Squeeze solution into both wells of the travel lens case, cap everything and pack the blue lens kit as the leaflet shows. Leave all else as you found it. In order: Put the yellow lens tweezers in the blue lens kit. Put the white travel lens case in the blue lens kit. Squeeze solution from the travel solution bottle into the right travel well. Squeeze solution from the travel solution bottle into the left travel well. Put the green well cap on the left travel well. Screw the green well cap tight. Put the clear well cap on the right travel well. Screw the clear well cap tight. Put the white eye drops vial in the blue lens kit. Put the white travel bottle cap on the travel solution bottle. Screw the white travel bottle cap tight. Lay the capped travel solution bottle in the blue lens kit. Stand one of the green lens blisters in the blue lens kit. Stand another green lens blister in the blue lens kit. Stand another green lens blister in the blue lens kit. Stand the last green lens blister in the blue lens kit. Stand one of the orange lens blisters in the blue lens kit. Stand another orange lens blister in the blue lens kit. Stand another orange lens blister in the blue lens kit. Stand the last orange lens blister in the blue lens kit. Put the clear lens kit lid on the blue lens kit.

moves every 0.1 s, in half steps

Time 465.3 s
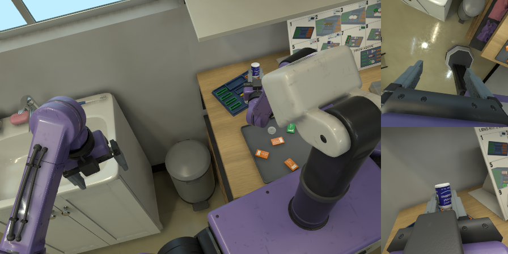C555 R532724466507503600600500493030e548644385 L426658331500600500592500539094e405643260

hold
hold
hold
hold
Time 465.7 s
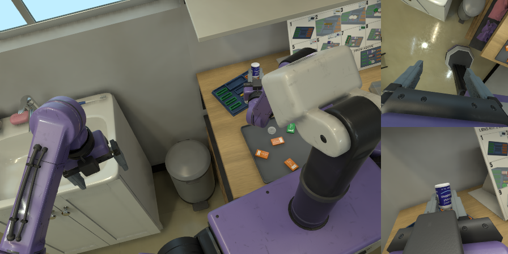C555 R532724466507503600600500493030e548644385 L426658331500600500592500539094e405643260

hold
hold
hold
hold
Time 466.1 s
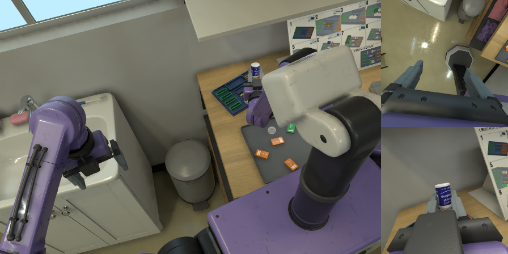C555 R532724466507503600600500493030e548644385 L426658331500600500592500539094e405643260

hold
hold
hold
hold
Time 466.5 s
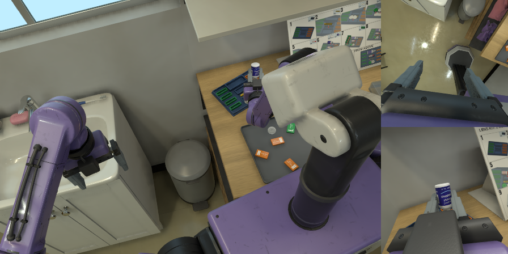C555 R532724466507503600600500493030e548644385 L426658331500600500592500539094e405643260

hold
hold
hold
hold
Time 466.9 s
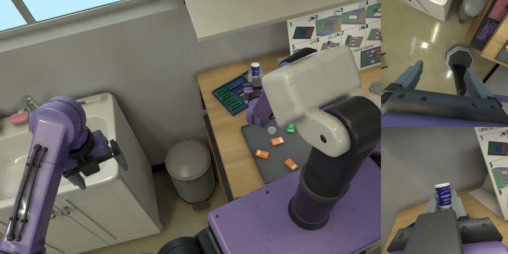C555 R532724466507503600600500493030e548644385 L426658331500600500592500539094e405643260

hold
hold
hold
hold
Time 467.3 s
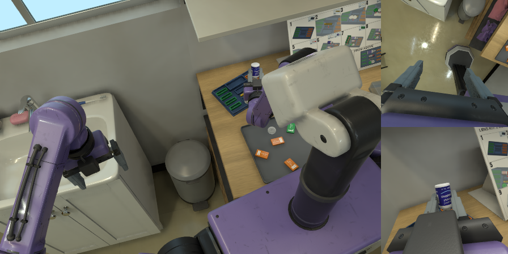C555 R532724466507503600600500493030e548644385 L426658331500600500592500539094e405643260

hold
hold
hold
hold
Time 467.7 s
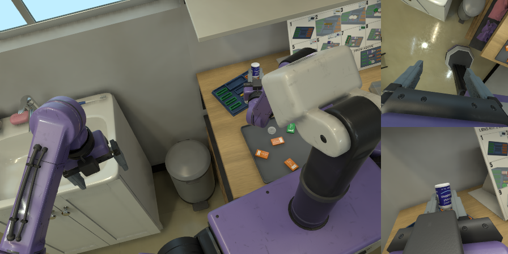C555 R532724466507503600600500493030e548644385 L426658331500600500592500539094e405643260

hold
hold
hold
hold
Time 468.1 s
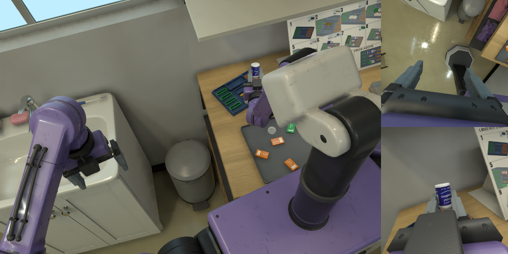C555 R532724466507503600600500493030e548644385 L426658331500600500592500539094e405643260

hold
hold
hold
hold
